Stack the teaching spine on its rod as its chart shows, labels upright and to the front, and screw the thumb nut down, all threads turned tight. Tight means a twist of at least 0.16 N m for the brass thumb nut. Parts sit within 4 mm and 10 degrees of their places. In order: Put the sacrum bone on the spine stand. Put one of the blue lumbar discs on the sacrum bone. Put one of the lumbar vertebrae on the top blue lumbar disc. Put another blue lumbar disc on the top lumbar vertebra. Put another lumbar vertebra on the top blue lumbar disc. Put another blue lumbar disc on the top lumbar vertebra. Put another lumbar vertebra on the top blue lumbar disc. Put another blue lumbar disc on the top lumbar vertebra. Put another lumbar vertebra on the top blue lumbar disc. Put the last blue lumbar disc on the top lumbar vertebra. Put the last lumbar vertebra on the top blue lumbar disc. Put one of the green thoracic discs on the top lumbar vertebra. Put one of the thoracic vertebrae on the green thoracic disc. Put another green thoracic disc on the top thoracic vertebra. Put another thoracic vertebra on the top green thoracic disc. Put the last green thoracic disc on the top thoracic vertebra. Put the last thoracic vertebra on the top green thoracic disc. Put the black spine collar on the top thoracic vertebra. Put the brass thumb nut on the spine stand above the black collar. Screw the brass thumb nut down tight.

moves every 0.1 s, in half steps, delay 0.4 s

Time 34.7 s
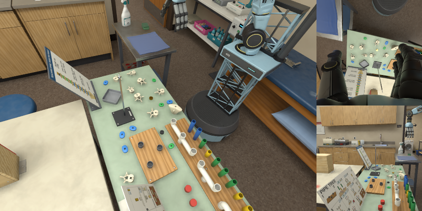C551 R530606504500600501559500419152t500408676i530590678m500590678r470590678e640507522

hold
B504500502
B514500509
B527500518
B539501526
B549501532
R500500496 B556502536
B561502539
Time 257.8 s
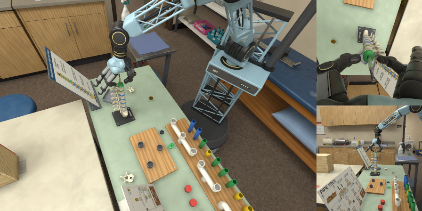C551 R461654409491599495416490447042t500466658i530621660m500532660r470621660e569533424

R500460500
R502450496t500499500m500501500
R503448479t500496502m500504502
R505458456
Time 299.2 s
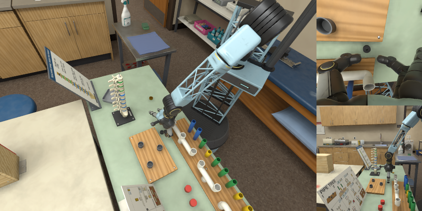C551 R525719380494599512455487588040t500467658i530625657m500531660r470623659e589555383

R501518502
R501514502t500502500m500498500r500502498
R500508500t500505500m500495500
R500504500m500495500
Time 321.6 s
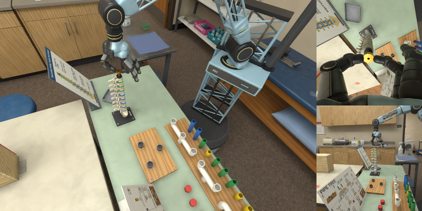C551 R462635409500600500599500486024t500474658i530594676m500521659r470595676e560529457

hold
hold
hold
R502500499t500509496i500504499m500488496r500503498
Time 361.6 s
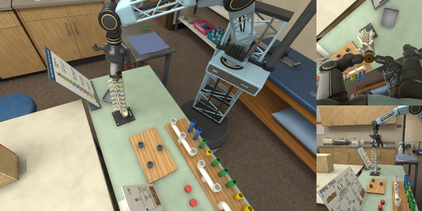C551 R461637409500600500514500599034t500470658i530604673m500527660r470603673e572537415

R500478500r500509492
R500464500
R500450500i500508493r500503497
R507440503i500509492r500503497
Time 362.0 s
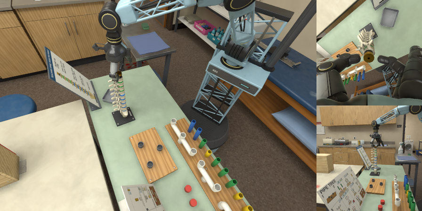C551 R461635409500600500514500599044t500465658i530619662m500532660r470621660e572537415

R518434505i500508493r500503497
R533438510i500502498r500503497
R546448516i500501499r500503497
R560462524r500503497
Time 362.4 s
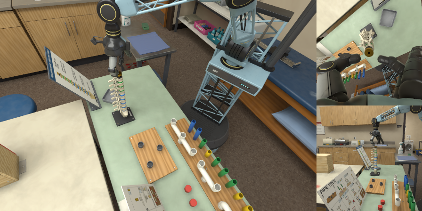C551 R462626410500600500514500599044t500465658i530622659m500532660r470620661e574534417

R571470526r500503497
R571480526r500503497
R565486525502500499500r500505496
R552492519
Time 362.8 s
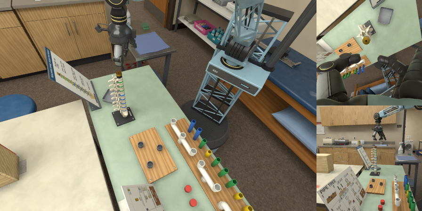C551 R471614413500600499514501599044t500465658i530625657m500532660r470617663e585525422

R539496513
R521498508r500505496
R507500503r500504496
hold
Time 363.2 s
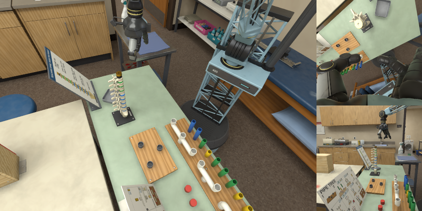C551 R486611418499600500514501599044t500465658i530625657m500532660r470620662e597516429

R500500500r500504496
Rr500503497
hold
hold
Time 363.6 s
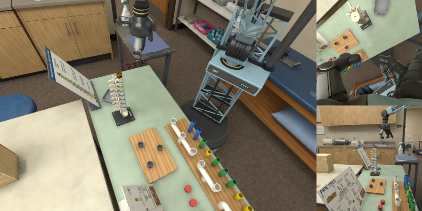C551 R488611419500600500514500599044t500465658i530625657m500532660r470621660e600515431

Rr500503497
hold
Rr500503497
Rr500503497
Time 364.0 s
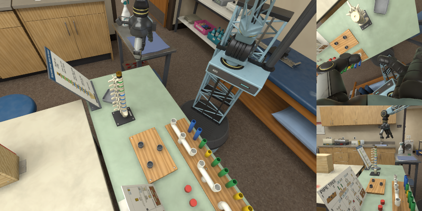C551 R488611419500600500514500599044t500465658i530625657m500532660r470620661e600515431

Rr500503497
Rr500503497
Rr500503497
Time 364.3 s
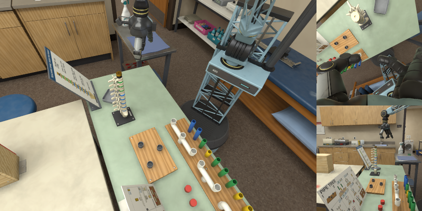C551 R488611419500600500514500599044t500465658i530625657m500532660r470619662e600515431

hold
hold
Rr500506495
Rr500506495
hold
Rr500505496
Rr500505496
Rr500505496
Rr500504496
Rr500503497
done
